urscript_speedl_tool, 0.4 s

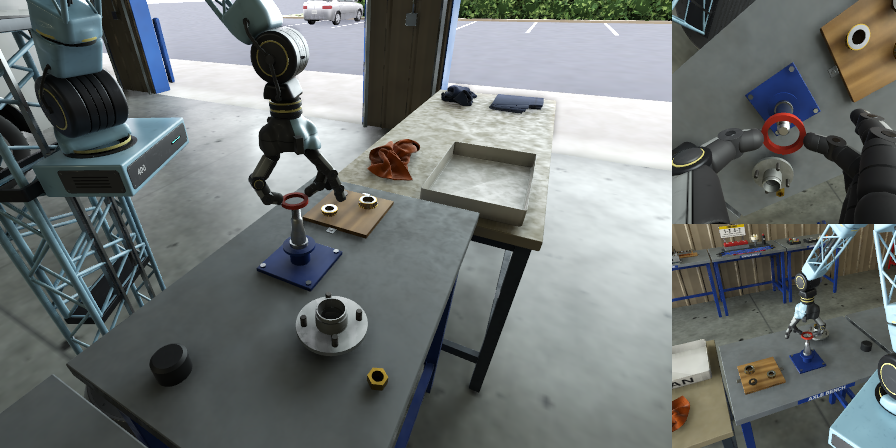R -96 366 657, 0 100 0, 90 0 43, 48, tips 0 -37 160, 30 95 176, 0 34 161, -30 95 176. Camera 545, -1 55 83, 100 2 0

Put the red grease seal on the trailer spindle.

speedl(in_tool([-0.006, 0.002, 0.109, 0.00, 0.00, 0.00]), a=5)
rq_move(199)
set_thumb([0.000, 0.000, 0.000])
set_index([0.000, 0.000, 0.000])
set_middle([0.000, 0.000, 0.000])
set_ring([0.000, 0.000, 0.000])
